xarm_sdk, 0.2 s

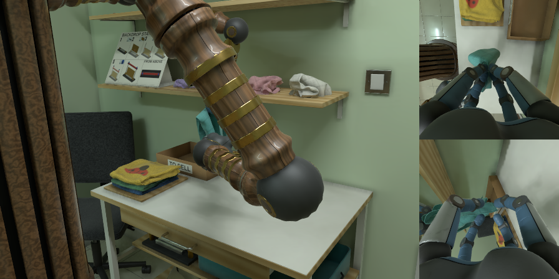R 614 -18 220, 85 43 -31, -52 53 -67, 38, tips 0 -28 179, 29 0 179, 0 29 179, -29 0 179. L 657 48 369, 1 37 -93, 70 66 28, 4, tips 0 10 182, 11 -3 182, 1 -13 181, -12 2 181. Base. Camera -357 -725 617, 76 59 -28, 61 -79 -4
right.set_servo_cartesian([614.0, -17.7, 219.6, -114.5, 42.3, -80.0])
right.set_gripper_position(163)
right.move_thumb(0.0, -28.3, 178.7)
right.move_index(28.8, 0.1, 178.9)
right.move_middle(0.1, 28.8, 178.8)
right.move_ring(-28.8, 0.2, 178.7)
left.set_servo_cartesian([657.3, 48.0, 369.0, 163.3, -14.6, 137.8])
left.set_gripper_position(16)
left.move_thumb(0.0, 10.1, 182.0)
left.move_index(10.5, -3.4, 182.4)
left.move_middle(1.1, -13.2, 180.8)
left.move_ring(-11.6, 1.7, 181.2)
base.move(0.0, 0.0, 0.0)

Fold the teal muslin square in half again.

right.set_servo_cartesian([623.7, -13.0, 215.8, -114.6, 42.3, -80.1])
right.move_thumb(0.0, -28.4, 178.7)
right.move_index(29.1, 0.1, 178.9)
right.move_middle(0.1, 28.1, 178.7)
right.move_ring(-29.0, 0.2, 178.7)
left.set_servo_cartesian([657.3, 47.8, 369.5, 163.4, -14.6, 137.8])
left.set_gripper_position(0)
left.move_thumb(0.0, -9.1, 171.0)
left.move_index(-13.7, 0.1, 167.9)
left.move_middle(0.3, 8.0, 167.9)
left.move_ring(10.6, -0.3, 168.2)
